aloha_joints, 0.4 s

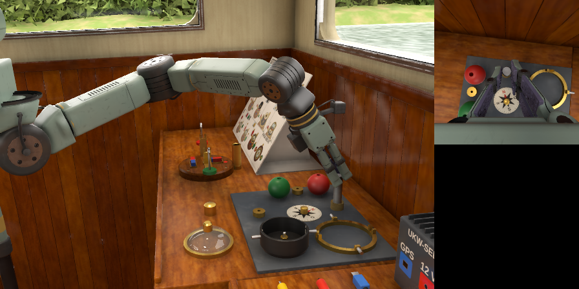R joints -25 106 88 87 102 78 -63, 879 -188 913, 52 -1 -86, -2 -100 0, 17. Torso joints 579. Base. Camera 437 -937 1266, 22 92 -32, 97 -25 -4
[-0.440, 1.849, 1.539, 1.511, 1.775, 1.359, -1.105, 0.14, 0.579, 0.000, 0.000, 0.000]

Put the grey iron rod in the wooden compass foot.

[-0.470, 1.922, 1.461, 1.481, 1.693, 1.421, -1.040, 0.07, 0.579, 0.000, 0.000, 0.000]
